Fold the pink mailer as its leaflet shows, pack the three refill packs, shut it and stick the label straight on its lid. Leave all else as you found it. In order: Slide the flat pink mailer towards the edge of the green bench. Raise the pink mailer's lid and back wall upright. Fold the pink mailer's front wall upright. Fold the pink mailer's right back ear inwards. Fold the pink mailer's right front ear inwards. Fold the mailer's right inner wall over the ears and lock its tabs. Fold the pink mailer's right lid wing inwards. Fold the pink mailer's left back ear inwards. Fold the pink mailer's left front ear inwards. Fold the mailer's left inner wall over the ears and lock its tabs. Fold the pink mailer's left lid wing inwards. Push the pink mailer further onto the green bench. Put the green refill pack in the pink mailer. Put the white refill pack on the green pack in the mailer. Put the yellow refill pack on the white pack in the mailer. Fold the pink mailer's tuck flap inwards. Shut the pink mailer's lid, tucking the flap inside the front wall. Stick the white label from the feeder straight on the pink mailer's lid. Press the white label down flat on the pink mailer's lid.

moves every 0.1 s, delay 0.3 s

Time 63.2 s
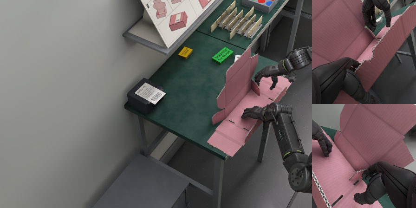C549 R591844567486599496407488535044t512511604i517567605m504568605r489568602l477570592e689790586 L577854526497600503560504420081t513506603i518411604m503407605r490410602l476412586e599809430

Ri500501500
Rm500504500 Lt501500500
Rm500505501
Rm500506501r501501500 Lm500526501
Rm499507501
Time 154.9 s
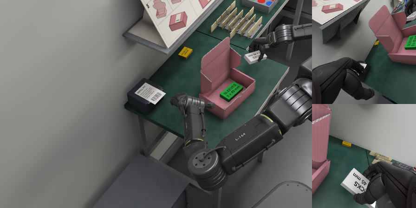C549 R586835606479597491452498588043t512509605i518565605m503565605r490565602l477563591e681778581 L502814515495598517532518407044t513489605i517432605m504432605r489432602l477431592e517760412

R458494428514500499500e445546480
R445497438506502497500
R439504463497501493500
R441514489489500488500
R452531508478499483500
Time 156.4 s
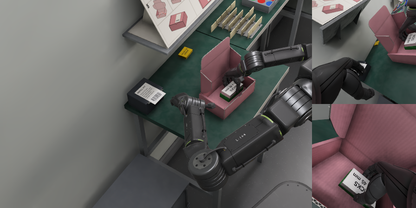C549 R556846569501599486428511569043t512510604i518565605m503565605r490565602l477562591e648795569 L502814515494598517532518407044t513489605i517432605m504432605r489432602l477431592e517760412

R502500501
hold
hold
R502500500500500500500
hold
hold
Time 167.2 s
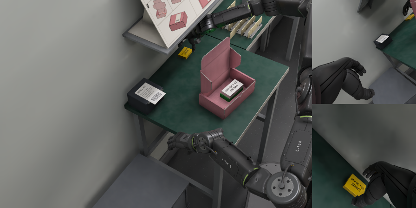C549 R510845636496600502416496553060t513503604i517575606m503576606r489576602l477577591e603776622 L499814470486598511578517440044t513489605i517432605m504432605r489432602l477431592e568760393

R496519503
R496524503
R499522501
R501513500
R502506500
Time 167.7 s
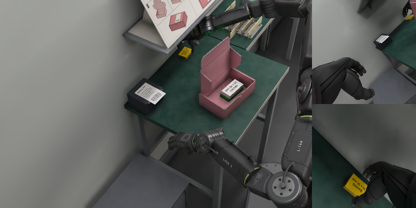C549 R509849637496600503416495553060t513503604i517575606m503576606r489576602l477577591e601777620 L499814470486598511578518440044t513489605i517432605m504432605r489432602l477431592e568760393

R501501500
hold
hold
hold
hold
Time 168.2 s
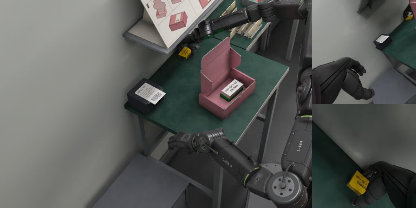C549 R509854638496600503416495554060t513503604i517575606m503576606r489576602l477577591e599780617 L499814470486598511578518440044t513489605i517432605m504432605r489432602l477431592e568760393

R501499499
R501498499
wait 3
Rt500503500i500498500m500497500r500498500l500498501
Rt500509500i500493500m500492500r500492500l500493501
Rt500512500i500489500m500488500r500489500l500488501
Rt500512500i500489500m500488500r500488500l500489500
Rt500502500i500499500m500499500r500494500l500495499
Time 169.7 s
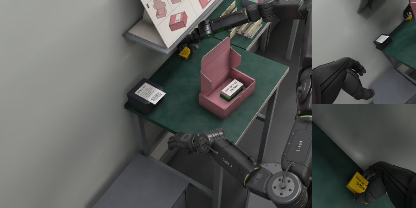C549 R508853637496600503416495554043t513511605i517566606m503566606r489564603l477564592e599780617 L499814470486598511578518440044t513489605i517432605m504432605r489432602l477431592e568760393

hold
hold
Ri500491499
hold
R501499499
R502494499
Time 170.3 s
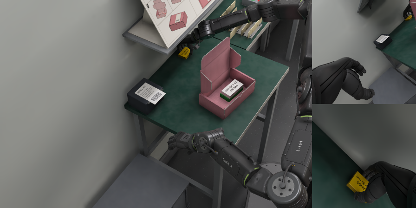C549 R508853637496600503416495554039t513513604i518566605m503565605r489565602l477562591e599780617 L499814470486598511578518440044t513489605i517432605m504432605r489432602l477431592e568760393

R503487499
R507473498
R512461498
R522460506
R534466519
R549477537t499517497r501498500e544474526
R557485549e547472524
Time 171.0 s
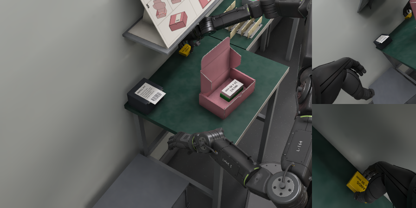C549 R509848637496600503416495554039t513513604i518566605m503565605r489565602l477562591e603777621 L499814470486598511578518440044t513489605i517432605m504432605r489432602l477431592e568760393

R545491541e534476517
R526496523e518487508
hold
hold
hold
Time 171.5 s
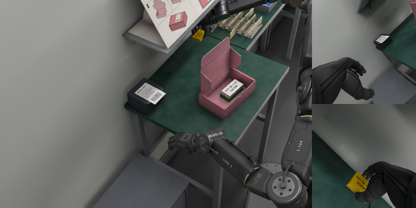C549 R528836650495600503416494554039t513513604i518566605m503565606r490565602l477562591e620767631 L499814470486598511578518440044t513489605i517432605m504432605r489432602l477431592e568760393

hold
B496507496
B489519489
B482534480
B476544474
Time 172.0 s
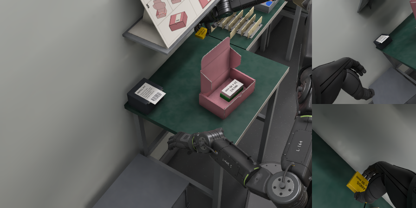C549 R530836652496600503416495554039t513513604i518566605m503565606r490566602l477562591e622766632 L499814470486598511578518440044t513489605i517432605m504432605r489432602l477431592e568760393

B473551470
B472553469
B474550471
B477542475
B483531482
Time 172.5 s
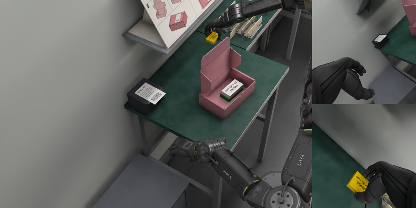C549 R542836642496600503419495558039t513513604i518566605m503565606r490566602l477562591e635765613 L501814462487598511575517436044t513489605i517432605m504432605r489432602l477431592e565759378

B491517490
hold
hold
hold
hold
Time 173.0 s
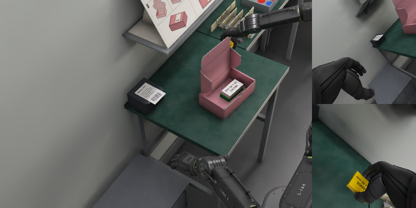C549 R558835625496600504424494565039t513513604i518566605m503565606r490566602l477562591e646766591 L501814448488598513569518430044t513489605i517432605m504432605r489432602l477431592e558760363

hold
hold
hold
hold
hold
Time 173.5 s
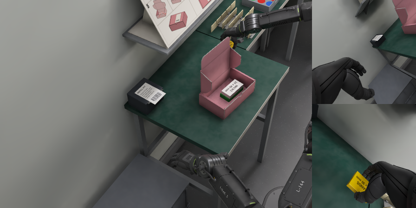C549 R559836625496600503425495565039t513513604i518566605m503565606r490566602l477562591e647766592 L501814450488598513569518429044t513489605i517432605m504432605r489432602l477431592e558760363

hold
hold
hold
Re500506498
Re502515494
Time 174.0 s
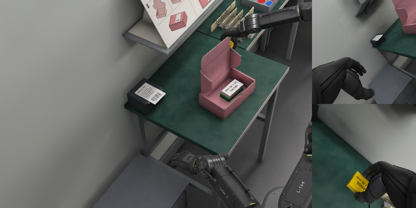C549 R559836625496600503425495565039t513513604i518566605m503565606r490566602l477562591e647766592 L501814449488598513569518430044t513489605i517432605m504432605r489432602l477431592e558760363

R500499499e504524490
Re504529487
Re503532485
Re501534482
Re498536479
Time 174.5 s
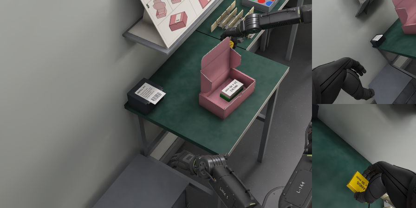C549 R559836625496600503424495565039t513513604i518566605m503565606r490566602l477562591e647769590 L501814449488598513569518430044t513489605i517432605m504432605r489432602l477431592e558760363

Re495537475
Re492538472
Re487537469
Re483536467
R501500500e478534465
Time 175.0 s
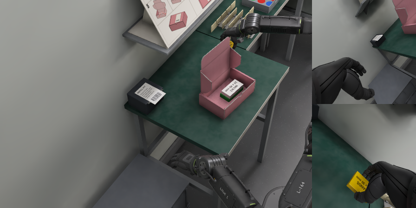C549 R558836625496600503424495565039t513513604i518566605m503565606r490566602l477562591e648783582 L501814449488598513569518430044t513489605i517432605m504432605r489432602l477431592e558760363

R501500500e480525472
hold
hold
hold
R505498497
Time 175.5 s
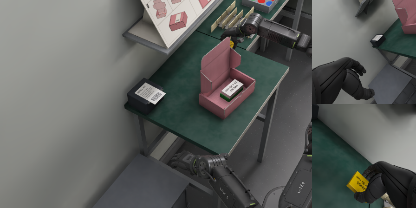C549 R559836625496600503424495565039t513513604i518566605m503565606r490566602l477562591e642798569 L501814449488598513569518430044t513489605i517432605m504432605r489432602l477431592e558760363

R525493486502501501500
R548487473503501503500
R561485459504502504500
R560486449505502506500
R549490436506502507500
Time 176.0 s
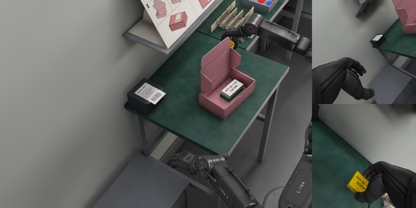C549 R559836625496600504425495565039t513513604i518566605m503565606r490566602l477562591e643800567 L501814449488598513569518430044t513489605i517432605m504432605r489432602l477431592e558760363

R536493425508502509500e552515432
R521496419508501509500e536516423
R507496418508502509500e520516419
R487497421506502507500e500514431
R469497426503501505500e486512457
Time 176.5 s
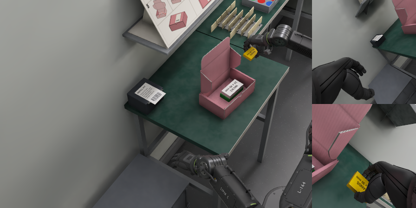C549 R583830602487598513428482567039t513513604i518566605m503565606r490566602l477562591e672805549 L502814449488598513569518430044t513489605i517432605m504432605r489432602l477431592e558760363

R451499438500500501500e466514489
R441504455495500497500t501517497m501494499r499498500e448515514
R439519486486500487500e426514531
R444532511479500479500e416507538
R462534518481499481500
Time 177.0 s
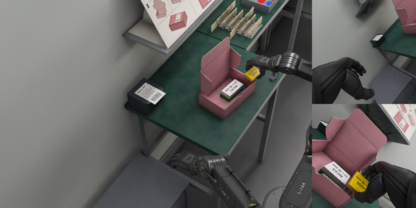C549 R579829573479595522431470566039t513513604i518566605m503565606r490566602l477562591e672811525 L501814449488598513569518430044t513489605i517432605m504432605r489432602l477431592e558760363

R482527512
R497516504
R502507501499500500500
hold
Rr501497499
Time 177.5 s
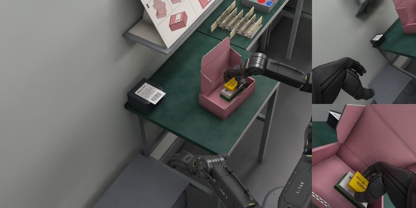C549 R557839569499600502428498570039t513513605i518566605m504566606r489566602l477562591e645815536 L501814449488598513569517430044t513489605i517432605m504432605r489432602l477431592e558760363

hold
hold
hold
hold
hold
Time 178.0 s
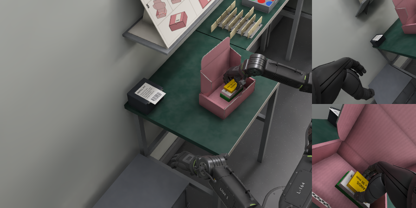C549 R556842569500600500428500570039t513513605i518566605m504565606r490565602l477562591e645815536 L501814449488598513569518430044t513489605i517432605m504432605r489432602l477431592e558760363

hold
Rt500513498i499494499m500495499r500499500
Rt500504500i500498500m500498500
Rt500499500i500501500m500501500r500501500l500501500
Rt500499500i500501500r500501500l500502500
Rt500499500i500502500m500502500r500502500l500503500
Rt500498500i500502500m500503500r500503500l500503500
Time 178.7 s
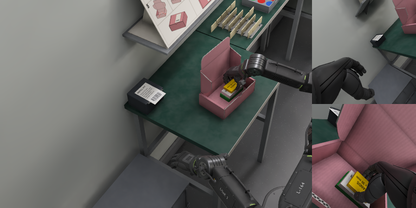C549 R556842569500600500428500570041t513512605i518566605m504566606r490565602l477562591e645815536 L501814449488598513569518430044t513489605i517432605m504432605r489432602l477431592e558760363

Rt500495500i500505500m500506500r500506500l500507500
Rt500490500i500510500m500510500r500511500l500514499
Rt500486500i500515500m500514500r500515500l500515498
Rt500484498i500514499m500516499r500517500l500514496
Rt500488498m500512499r500511500l499510495
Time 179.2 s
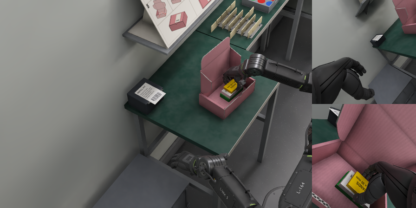C549 R556842569500600500428500570050t513508605i518571605m504571606r490571602l477568592e645815536 L501814449488598513569518430044t513489605i517432605m504432605r489432602l477431592e558760363

Ri500506499r500506500
hold
hold
hold
hold
hold
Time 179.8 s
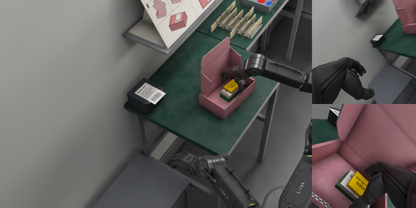C549 R556842569500600500428500570080t513489603i518590604m503589605r489590602l477585587e645815536 L501814449488598513569518430044t513489605i517432605m504432605r489432602l477431592e558760363

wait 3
R502499501
R502492501
R504484499501500502500
R518471488510500510500
R536463480518500519500
R553467488519500520500
R562479508513500515500
R562493534503498510500e577469519
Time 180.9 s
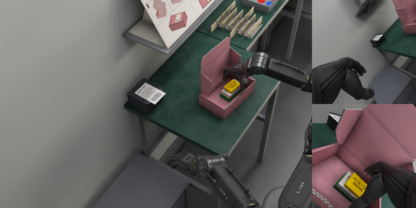C549 R559836568494600506428492569080t513489603i518590604m503590605r489590602l477586587e647815535 L501814449488598513569517430044t513489605i517432605m504432605r489432602l477431592e558760363

R557500554495495507500
R545502568488492506500
R533501575482490505500
R515496577473491500500
R501491575467493494500
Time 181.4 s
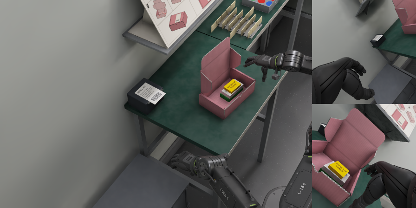C549 R580830574476595517431470566080t513489603i518589604m503590605r489590602l477586587e680806535 L501814449488598513569518430044t513489605i517432605m504432605r489432602l477431592e558760363

R495488557472496493500
R496490533
hold
R501497500499500500500
hold
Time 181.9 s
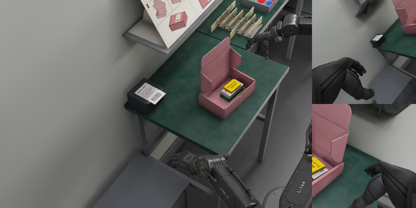C549 R587829605478595476422498563080t513489603i518589604m503590605r489590602l477587586e685777574 L501814450488598513569518430044t513489605i517432605m504432605r489432602l477431592e558760363

hold
hold
R499500498 B500499499
R496499495500499500500 B500497497
R493499491 B500495494
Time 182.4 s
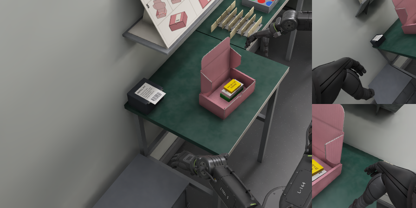C549 R587828606478594474422500563080t513489603i518589604m503590605r489590602l477587586e683774577 L502814449488598513569518430044t513489605i517432605m504432605r489432602l477431592e558760363

R489499489500498500500 B501493491
R485500486500498500500 B501491488
R481500483500497500500 B501488486
R478500479500496500500 B500487484
R476499477500496501500 B501486483
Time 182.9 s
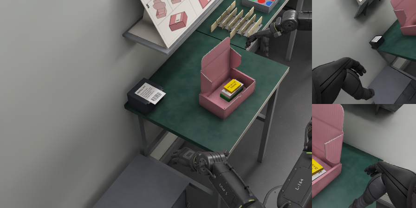C549 R587827606479594474423500563080t513489603i518589604m503590605r489590602l477587586e684775578 L502814454488598513567518428044t513489605i517432605m504432605r489432602l477431592e558760366

R474499475500495501500 B501485481
R472499473500495501500 B501483480
R471500473500495500500 B501483480
R471499473500496500500 B501483480
R471499474500496500500 B501484480
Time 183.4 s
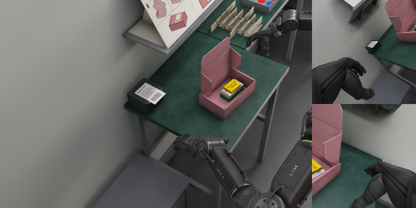C549 R588828607478594474423500564080t513489603i518589604m503590605r489590602l477587586e687780582 L504814469489598514563518424044t513489605i517432605m504432605r489432602l477431592e555760377

R472499474500496501500 B500484481
R474499475500495501500 B500485482
R476498477500496501500 B501487484
R479499480500496500500 B501489485
R481499483 B501490488
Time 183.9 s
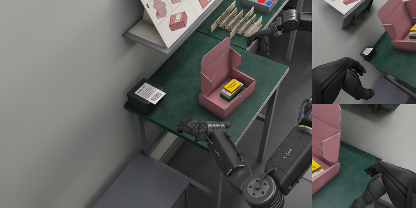C549 R588828608479594474423500564080t513489603i518589604m503590605r489590602l477587586e689787586 L508814485490598514558517420044t513489605i517432605m504432605r489432602l477431592e552760391

R485499486500498500500 B500492490
R490499489 B500494493
R494499493500499501500
R498499495
R500499498500499500500
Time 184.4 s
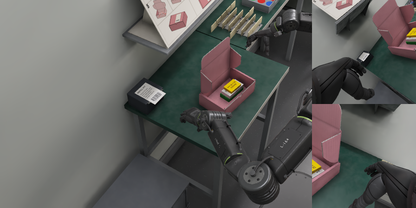C549 R588828608478594474423500564080t513489603i518589604m503590605r489590602l477587586e689793588 L511814497491598515554517417044t513489605i517432605m504432605r489432602l477431592e551760400

hold
hold
R501500500
hold
hold
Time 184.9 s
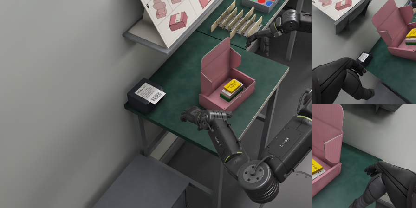C549 R588828606478594474423500563080t513489603i518589604m503590605r489590602l477587586e689793588 L512814497491598515553518417044t513489605i517432605m504432605r489432602l477431592e551760402

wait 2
Le496492501
Le493485502
Le491481503
Le492482503
Le493484503
